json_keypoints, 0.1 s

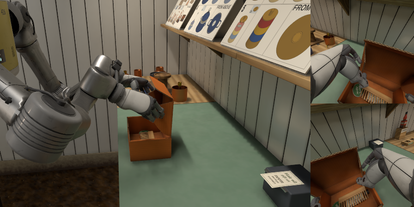R 599 -43 954, 40 54 -74, 80 -59 1, 20, tips 14 25 134, 16 78 134, 7 46 76, -11 43 70. L 597 112 944, 45 -50 -74, -74 -67 0, 22, tips 15 -25 122, 17 -78 123, 7 -47 78, -11 -43 69. Base. Camera 532 -886 1304, 8 94 -35, 100 -9 -1
{"right": {"points": [550.6, -107.4, 1042.4, 582.9, -30.5, 953.7, 615.5, -54.6, 954.0], "thumb": [14.4, 25.1, 133.8], "index": [15.7, 78.0, 134.4], "middle": [6.9, 45.5, 76.4], "ring": [-10.9, 43.4, 69.6]}, "left": {"points": [542.3, 171.6, 1032.7, 581.3, 98.0, 943.7, 612.2, 126.0, 943.9], "thumb": [15.5, -24.7, 121.8], "index": [16.9, -78.2, 123.0], "middle": [7.0, -47.0, 77.8], "ring": [-10.8, -43.3, 69.3]}, "base": [0.0, 0.0, 0.000]}

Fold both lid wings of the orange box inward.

{"right": {"points": [556.9, -117.2, 1038.1, 579.7, -33.0, 953.5, 614.1, -51.3, 953.5], "thumb": [14.9, 27.3, 133.8], "index": [16.1, 77.6, 134.4], "middle": [6.9, 45.8, 77.9], "ring": [-10.9, 43.7, 70.9]}, "left": {"points": [546.4, 180.9, 1029.3, 576.8, 99.2, 944.4, 610.7, 121.8, 944.6], "thumb": [15.5, -26.7, 121.8], "index": [16.9, -79.0, 122.4], "middle": [6.3, -47.0, 79.2], "ring": [-10.8, -43.2, 70.7]}, "base": [-0.2, -0.1, 0.000]}
